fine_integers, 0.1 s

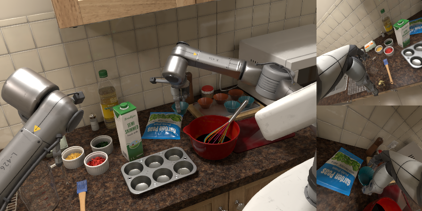R 776 -178 138, 0 0 -100, 72 -70 0, 71, tips 12 8 134, 26 98 136, 7 93 136, -11 44 67. L 543 342 311, 0 0 -100, -100 0 0, 104, tips 9 10 133, 25 -112 135, 7 -113 135, -11 -113 131. Base. Camera -110 371 735, 78 -39 -49, -50 -86 -10
77626,-17848,13801,28901,12215,-41,7109,1166,835,13396,2578,9822,13566,711,9306,13558,-1094,4433,6719,54346,34160,31094,22202,-22197,-24,10370,877,991,13309,2492,-11246,13485,650,-11257,13531,-1137,-11318,13131,0,0,0

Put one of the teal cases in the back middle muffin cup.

75958,-12238,13794,28479,13360,-105,5630,1157,1079,13401,2576,9897,13574,712,9040,13543,-1092,4383,6775,54343,34150,31098,22208,-22208,-22,10370,877,992,13309,2492,-11245,13485,650,-11257,13531,-1137,-11318,13131,2,11,4
